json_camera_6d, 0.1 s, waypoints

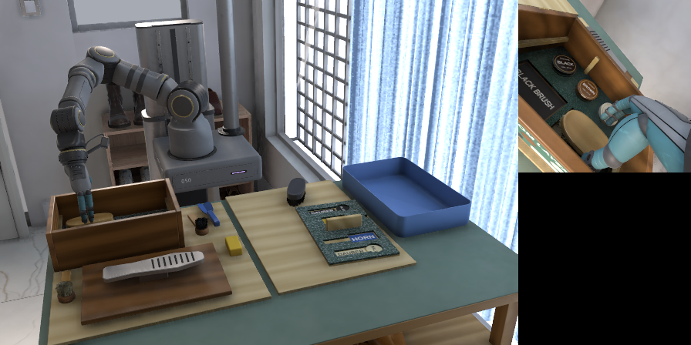R -409 90 1233, -2 85 53, 32 51 -80, 56, tips 13 5 105, 18 73 106, 4 74 106. Base. Camera 659, -3 -91 -41
{"arm": {"position": [-0.409, 0.090, 1.233], "rotation": [0.948, -0.150, 0.280, 0.317, 0.505, -0.803], "gripper": 0.056, "thumb": [0.013, 0.005, 0.105], "index": [0.018, 0.073, 0.106], "middle": [0.004, 0.074, 0.106]}, "base": [0.000, 0.000, 0.000]}

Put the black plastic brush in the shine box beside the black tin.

{"arm": {"position": [-0.341, 0.016, 1.222], "rotation": [0.895, -0.216, 0.389, 0.444, 0.487, -0.752], "gripper": 0.061, "thumb": [0.013, 0.002, 0.105], "index": [0.018, 0.076, 0.106], "middle": [0.004, 0.076, 0.106]}, "base": [0.001, 0.001, 0.001]}
